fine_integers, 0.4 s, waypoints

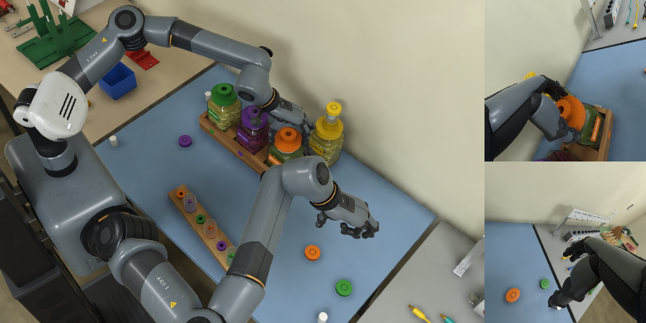R 499 -420 251, -1 0 -100, 71 -70 -1, 85, tips 17 -4 124, 28 97 125, 6 98 124, -13 40 66. L 606 -106 170, 0 -2 -100, -85 53 -1, 70, tips 17 -2 124, 27 -88 125, 6 -89 124, -13 -41 58. Base. Camera -1 -706 1207, 35 47 -81, 81 -58 1
49892,-42006,25080,-28943,-12125,208,8527,1681,-422,12361,2820,9742,12519,560,9767,12442,-1311,4019,6641,60574,-10650,16958,15245,-27353,323,6983,1684,-212,12355,2731,-8786,12473,560,-8903,12443,-1339,-4127,5768,0,0,0

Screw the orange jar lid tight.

49917,-41999,25066,-28944,-12125,215,8525,1693,-421,12364,2780,9672,12519,560,9785,12442,-1324,3996,6586,60762,-10651,17072,15394,-27261,324,7436,1710,50,12351,2732,-9045,12472,560,-9171,12452,-1338,-4019,5967,3,-1,1
